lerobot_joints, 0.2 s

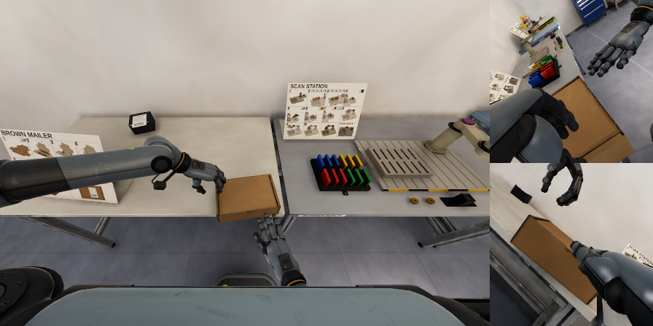R joints 0 61 -91 125 -70 -68 108, 254 -83 47, 41 10 -91, 88 21 42, 28, tips 58 103 74, 33 143 97, 6 153 102, -22 144 97. L joints 50 82 -67 133 98 -41 -29, 415 122 160, -7 -4 -100, -15 99 -3, 36, tips 16 -20 124, 26 -73 125, 6 -73 124, -15 -73 121. Torso joints 723. Base. Head 0 51. Camera 126 0 672, 63 0 -78, 0 -100 0
{"right_j1.pos": -0.5, "right_j2.pos": 60.8, "right_j3.pos": -90.5, "right_j4.pos": 125.5, "right_j5.pos": -69.6, "right_j6.pos": -67.7, "right_j7.pos": 107.8, "right_grip.pos": 29, "right_thumb_x.pos": 58.4, "right_thumb_y.pos": 103.3, "right_thumb_z.pos": 73.8, "right_index_x.pos": 33.3, "right_index_y.pos": 142.9, "right_index_z.pos": 96.8, "right_middle_x.pos": 5.6, "right_middle_y.pos": 152.8, "right_middle_z.pos": 101.6, "right_ring_x.pos": -21.8, "right_ring_y.pos": 143.7, "right_ring_z.pos": 96.9, "left_j1.pos": 49.9, "left_j2.pos": 81.8, "left_j3.pos": -66.7, "left_j4.pos": 132.7, "left_j5.pos": 98.3, "left_j6.pos": -41.0, "left_j7.pos": -28.5, "left_grip.pos": 38, "left_thumb_x.pos": 16.4, "left_thumb_y.pos": -20.1, "left_thumb_z.pos": 123.7, "left_index_x.pos": 25.9, "left_index_y.pos": -73.0, "left_index_z.pos": 124.9, "left_middle_x.pos": 5.6, "left_middle_y.pos": -72.8, "left_middle_z.pos": 124.4, "left_ring_x.pos": -15.0, "left_ring_y.pos": -73.4, "left_ring_z.pos": 120.9, "t1.pos": 723.3, "forward.pos": 0.0, "left.pos": 0.0, "turn_left.pos": 0.0, "pan.pos": 0.1, "tilt.pos": 51.2}

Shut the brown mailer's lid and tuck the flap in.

{"right_j1.pos": -1.3, "right_j2.pos": 50.4, "right_j3.pos": -90.6, "right_j4.pos": 120.3, "right_j5.pos": -65.9, "right_j6.pos": -71.5, "right_j7.pos": 102.9, "right_grip.pos": 29, "right_thumb_x.pos": 58.6, "right_thumb_y.pos": 103.5, "right_thumb_z.pos": 74.0, "right_index_x.pos": 33.1, "right_index_y.pos": 143.0, "right_index_z.pos": 96.9, "right_middle_x.pos": 5.6, "right_middle_y.pos": 152.4, "right_middle_z.pos": 101.0, "right_ring_x.pos": -21.7, "right_ring_y.pos": 143.8, "right_ring_z.pos": 96.9, "left_j1.pos": 49.8, "left_j2.pos": 81.8, "left_j3.pos": -66.7, "left_j4.pos": 132.6, "left_j5.pos": 98.4, "left_j6.pos": -41.0, "left_j7.pos": -28.6, "left_grip.pos": 38, "left_thumb_x.pos": 16.5, "left_thumb_y.pos": -20.0, "left_thumb_z.pos": 123.7, "left_index_x.pos": 25.6, "left_index_y.pos": -73.5, "left_index_z.pos": 124.9, "left_middle_x.pos": 5.6, "left_middle_y.pos": -73.6, "left_middle_z.pos": 125.2, "left_ring_x.pos": -14.7, "left_ring_y.pos": -73.5, "left_ring_z.pos": 120.8, "t1.pos": 723.3, "forward.pos": 0.0, "left.pos": 0.0, "turn_left.pos": 0.0, "pan.pos": -0.1, "tilt.pos": 51.2}
